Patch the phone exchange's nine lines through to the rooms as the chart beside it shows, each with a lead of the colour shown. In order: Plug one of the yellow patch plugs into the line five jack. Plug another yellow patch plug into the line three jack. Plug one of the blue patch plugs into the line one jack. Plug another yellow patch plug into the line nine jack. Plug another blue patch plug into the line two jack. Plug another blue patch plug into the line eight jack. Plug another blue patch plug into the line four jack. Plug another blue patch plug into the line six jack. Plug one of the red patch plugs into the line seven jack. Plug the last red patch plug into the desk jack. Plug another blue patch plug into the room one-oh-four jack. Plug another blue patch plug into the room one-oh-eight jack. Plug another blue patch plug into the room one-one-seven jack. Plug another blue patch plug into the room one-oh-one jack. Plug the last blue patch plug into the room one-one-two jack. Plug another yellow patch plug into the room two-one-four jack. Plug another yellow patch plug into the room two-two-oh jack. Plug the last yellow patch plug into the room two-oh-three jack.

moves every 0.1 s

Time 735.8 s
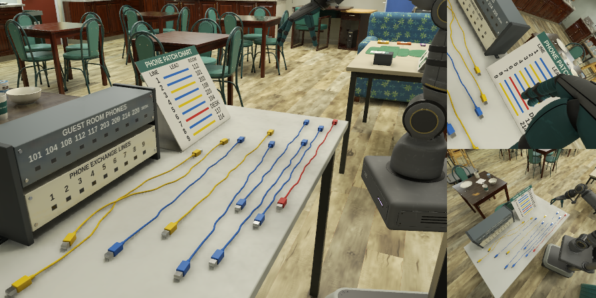C523 R553545549500600500400500507081t513490603i518589604m503590605e636519500

R499500500
R499498500
R499492500e500492500
R500484501e500483500
R500475501e500475500
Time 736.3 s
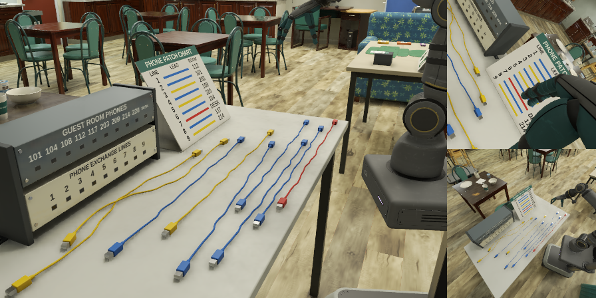C523 R553543549500600500400500507081t513490603i518589604m503590605e636517500

R500468501e499472501
R499467500e499472501
R499468500e499472501
R499472500e499472500
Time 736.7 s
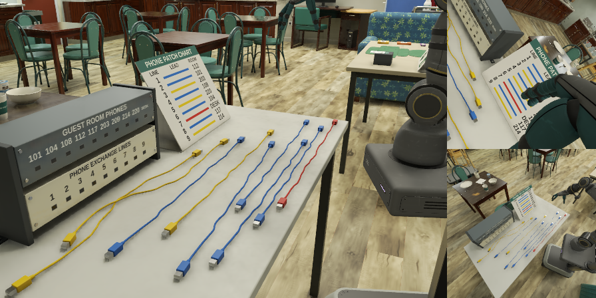C523 R553532549500600500400500507081t513490603i518589604m503590605e635508501

R499472501e500472500
R499472501e500472500
R499472501e500472500
R499473500e500472500
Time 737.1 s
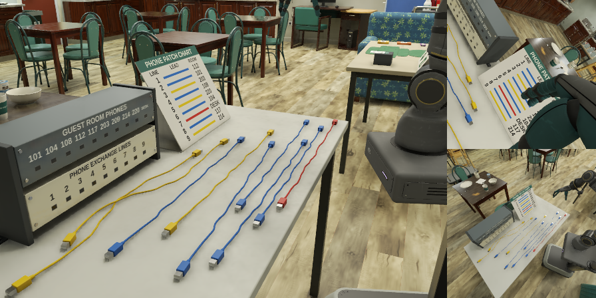C523 R553524549500600500400500507081t513490603i518589604m503590605e635499501

R499478500e501472499
R499486500e502479499
hold
hold
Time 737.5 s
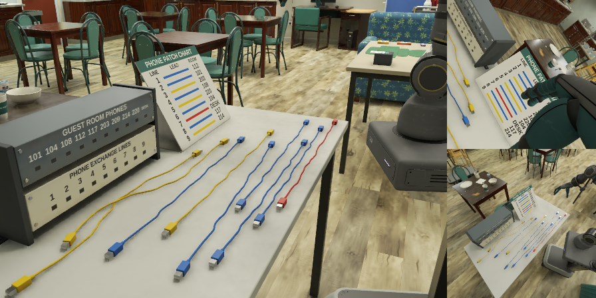C523 R553518549500600500400500507081t513490603i518589604m503590605e636491500

hold
hold
B501502499
B503508497
B506516494
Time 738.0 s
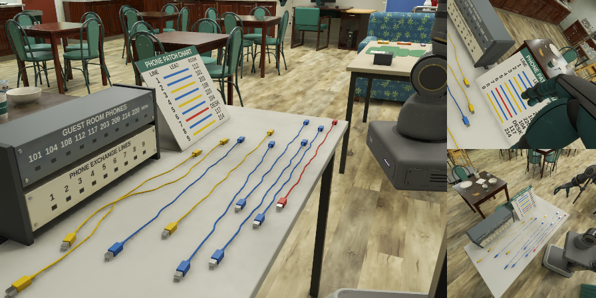C523 R553517549500600500400500508081t513490603i518589604m503590605e635491499

B509524491
B512532488
B514539485
B517544482
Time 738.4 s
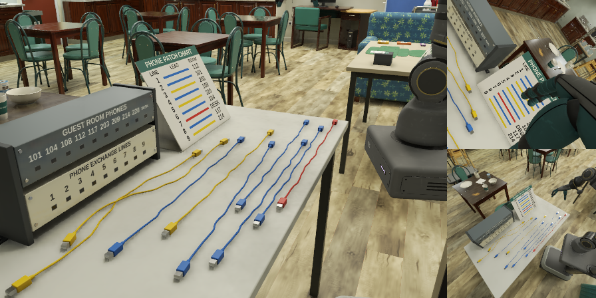C523 R549517539500600500401500511081t513490603i518589604m503590605e629491487

B519550480
B521555478
B523559477
B524563475
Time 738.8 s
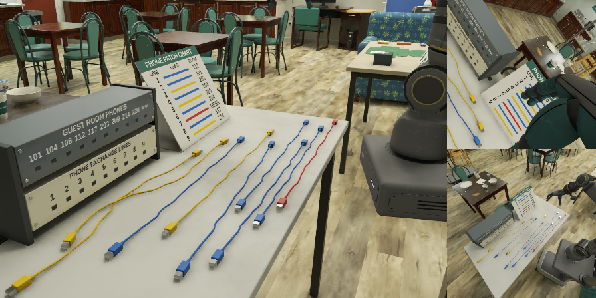C523 R541517523500600500402500517081t513490603i518589604m503590605e618491466

B525565474
B526567474
B527568474
B526567473
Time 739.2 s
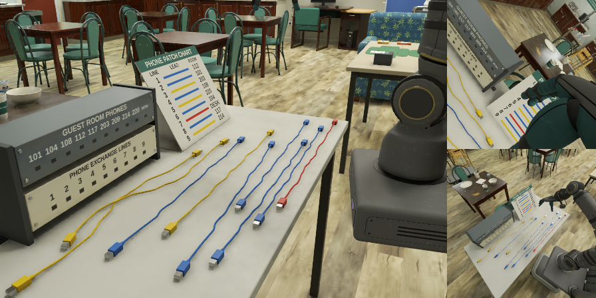C523 R529517504500600500403500525081t513490603i518589604m503590605e602491441

B525566474
B525564475
B524561476
B522557477
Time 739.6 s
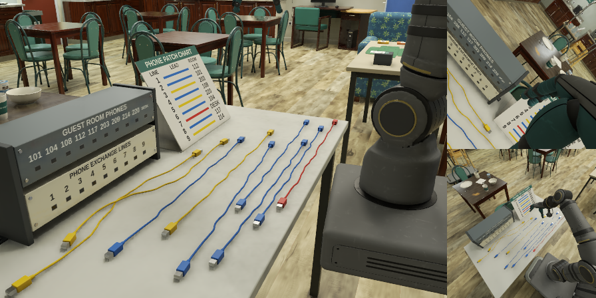C523 R517517486500600500405500532081t513490603i518589604m503590605e585491419

B520552479
B518547481
B516541484
B513535487
